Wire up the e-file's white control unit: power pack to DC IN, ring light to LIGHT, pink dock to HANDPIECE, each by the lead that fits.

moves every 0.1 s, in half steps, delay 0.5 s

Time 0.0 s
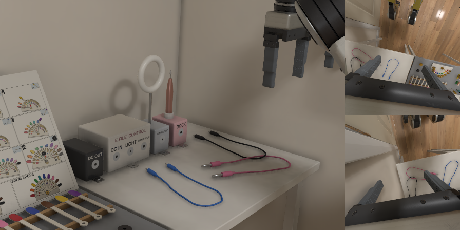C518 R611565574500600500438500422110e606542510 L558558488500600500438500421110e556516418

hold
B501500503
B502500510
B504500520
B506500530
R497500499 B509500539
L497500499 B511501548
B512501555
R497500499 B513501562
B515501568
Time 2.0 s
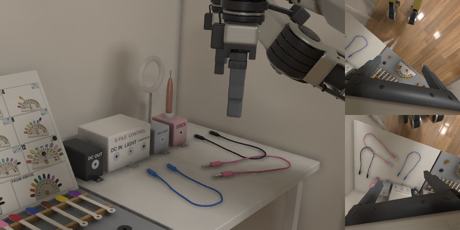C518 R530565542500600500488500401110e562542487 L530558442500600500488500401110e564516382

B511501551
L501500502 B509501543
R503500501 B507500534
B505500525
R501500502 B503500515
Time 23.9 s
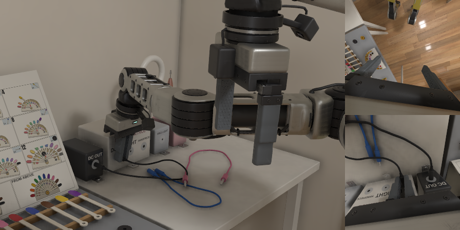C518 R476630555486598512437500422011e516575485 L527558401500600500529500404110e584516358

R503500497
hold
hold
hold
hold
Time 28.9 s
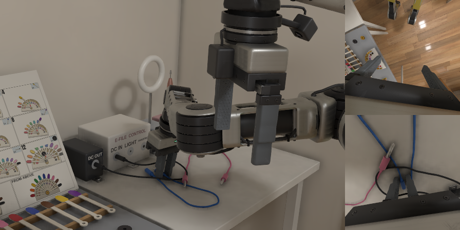C518 R503639552487598514425500434020e519578473 L527558401500600500529500404110e584516358

R500500500500500500480
hold
hold
hold
hold
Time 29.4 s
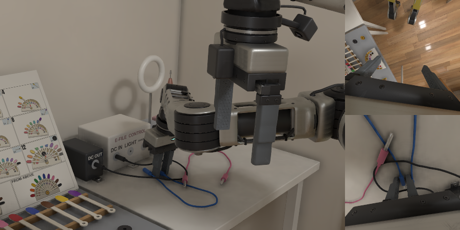C518 R501639555487598514425500434020e518578476 L527558401500600500529500404110e584516358

hold
hold
hold
hold
hold
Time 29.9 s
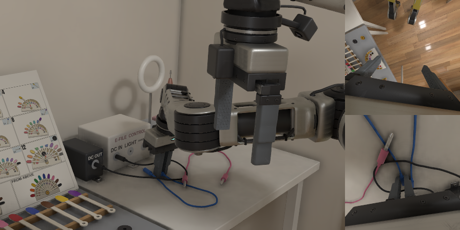C518 R501639555487598514425500434010e518578476 L527558401500600500529500404110e584516358

R513492487
R523480475
R525466481
R521458495
R518454511
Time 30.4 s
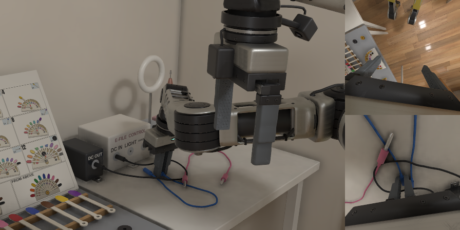C518 R501639555487598514425500434010e518578476 L527558401500600500529500404110e584516358

R515456526500496500500
R513470557500488500500
R510488583500480500500e483484586
R511498593500480500500
R516502588500484500500
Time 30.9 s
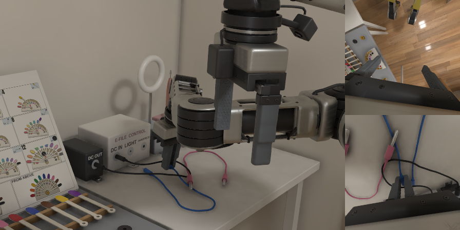C518 R506631551487598514425500434010e519575471 L527558401500600500529500404110e584516358

R518508576
R519514567504498499500
R515516561
R507514557504504499500
R484514533
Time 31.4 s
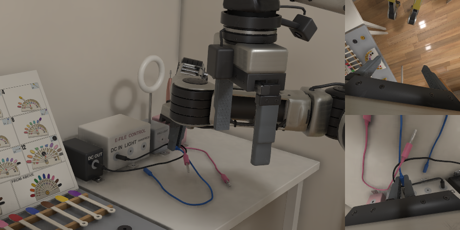C518 R509626570485598512435499424010e516570489 L527558401500600500529500404110e584516358

R479508520
R486504509
hold
hold
R500500500
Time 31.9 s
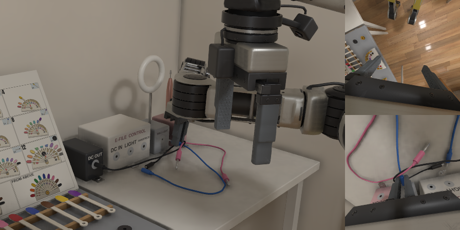C518 R511629586485598512437500422010e517572506 L527558401500600500529500404110e584516359

hold
R502502499
R509512490
R514524480
R519530474
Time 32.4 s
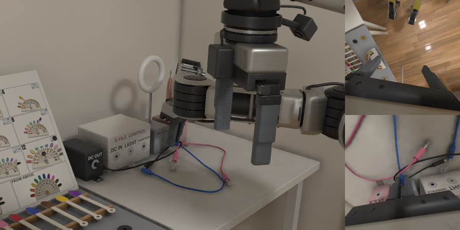C518 R508630587485598512437500422010e517573509 L527558401500600500529500404110e584516358

R522530473
R529524473e497500478
R534516471e497498478 Le501504502
R538506470
R541502471
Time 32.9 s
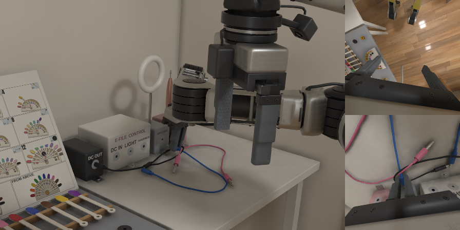C518 R511634585485598512437500422010e517575507 L527558401500600500529500404110e584516359

R541500471
R541500473
R535500477
R524500483
R514500491
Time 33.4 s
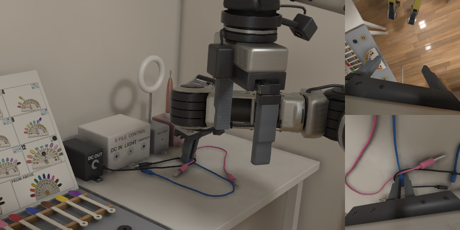C518 R520638577485598512437500422010e516576500 L527558401500600500529500404110e584517359

hold
hold
hold
hold
R499500485
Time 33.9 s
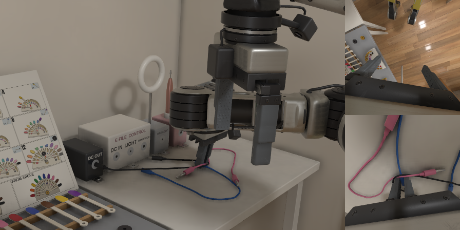C518 R528638571485598512437500422010e516575496 L527558401500600500529500404110e584517359

R500500468
R501500460
R503500459
R505500465
R505500473
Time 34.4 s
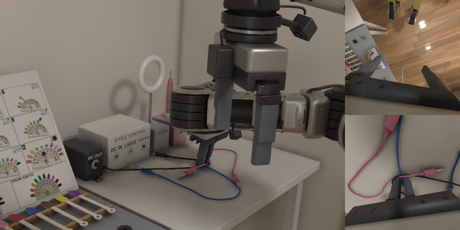C518 R529638570485598512437500422010e516575495 L527558401500600500529500404110e584517359

R504500486
R501500496
hold
hold
hold
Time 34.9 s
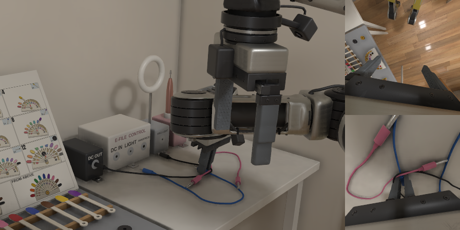C518 R529638561485598512437500422010e516575486 L527558401500600500529500404110e584517359

R485500505
R472500512
R469500519
R470500523
R476500521
R482500517500500500514
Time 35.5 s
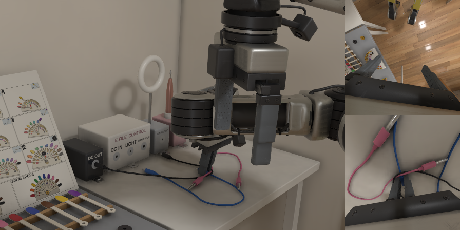C518 R529638559485598512437500422010e516575484 L527558401500600500529500404110e584517359

R490500508
hold
hold
R500500500
hold
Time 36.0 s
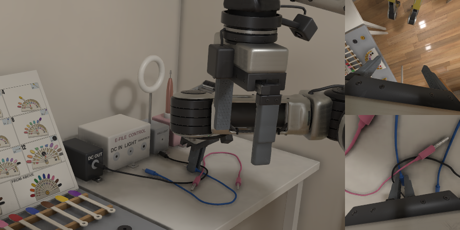C518 R522639563485598512437500422010e516575487 L527558401500600500529500404110e584517359

hold
R501480497500506500500
R502460493500518500506
R502458480500542500500e504474469
R505468471500566500504e508476449
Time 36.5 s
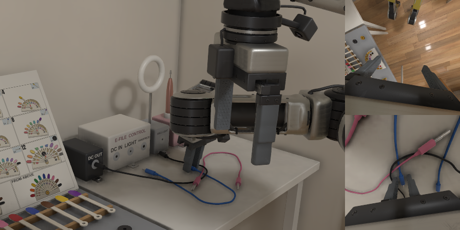C518 R521639565485598512437500422024e516575488 L527558401500600500529500404110e584517359

R505472466500578500500
R506472462500582500504
R507474459500582500500
R508484455500578500500
R506498449500564500500
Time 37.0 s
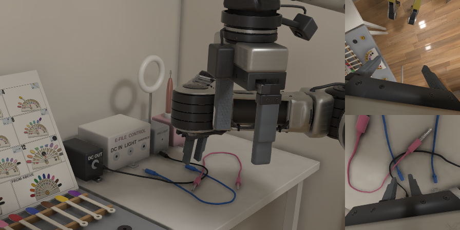C518 R521631562488598515421500439035e516572484 L527557401500600500529500404110e584516359

R506510449500548500500
R505516458500528500500
R503514472500514500500
R502508487498506501500
hold
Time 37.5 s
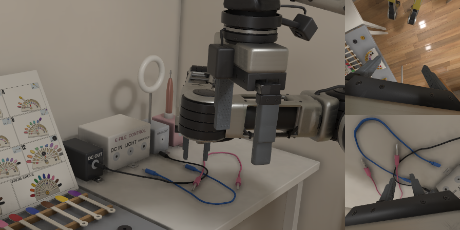C518 R523625552500598519400500502038e520570469 L527558401500600500529500404110e584517359

hold
hold
R497522492500504500485
R497544486500506500483e507520489
R499546490e505516490
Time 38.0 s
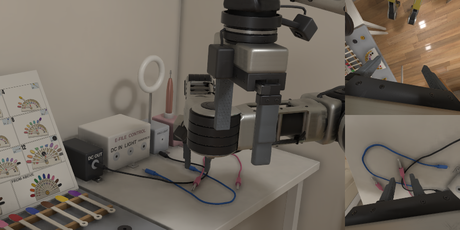C518 R524628542505598518404500528038e524573460 L527558401500600500529500404110e584517359

R499534496500502500500e502516495
R499522498e501514502
R500510500
hold
hold
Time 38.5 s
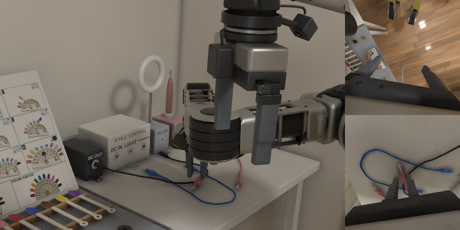C518 R524634541506598518405500530021e525576459 L527557401500600500529500404110e584516359

R500500500500500500479
hold
hold
hold
hold
hold
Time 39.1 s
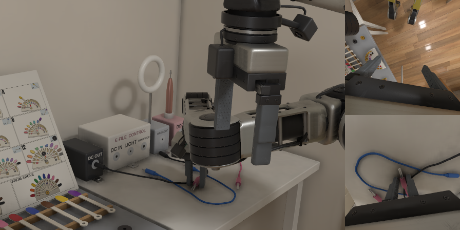C518 R524638540506598518405500531021e525578459 L527558401500600500529500404110e584516359

hold
R498486505500506500500
R495476510500514500500
R489482518500528500500
R486494526500540500500
R483500531500546500500
R483500531502546499500
R485502529502544499500
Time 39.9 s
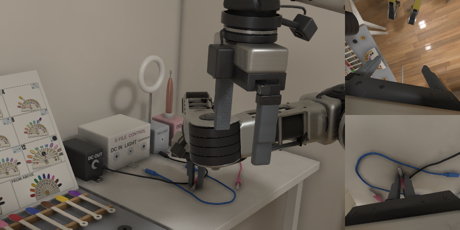C518 R523637541506598518405500532012e525577459 L527558401500600500529500404110e584516358

R486508526501540502500
R491514518501524502500
R498520505500508500500
R500514500500502500500
R500504500500502500511
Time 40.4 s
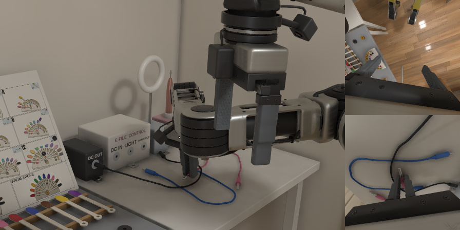C518 R520635548513598515423500564012e521577468 L527558401500600500529500404110e584516358

hold
hold
hold
hold
hold
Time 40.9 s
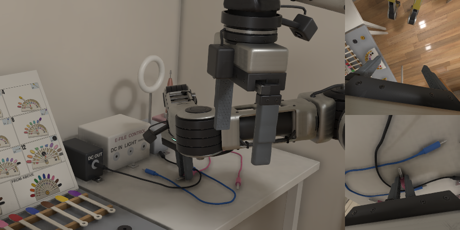C518 R518638551515598512437500578012e519580473 L527558401500600500529500404110e584516358

R498480505500492500500
R496462512501480497504
R491462529505456496500e498484505
R482474544508432493508e497490510
R478478552512420492500e497492510
R477478555513416495504
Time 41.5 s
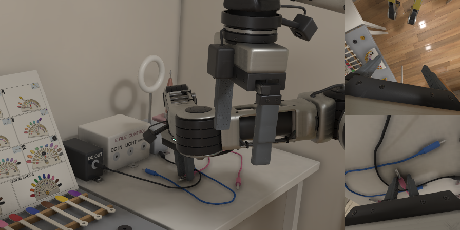C518 R518638552515598512437500577023e519580473 L527558401500600500529500404110e584516359

R477478555514416497500
R475480555515416499504
R472484554513416502500
R472488554511420502500
R471500552510434503500
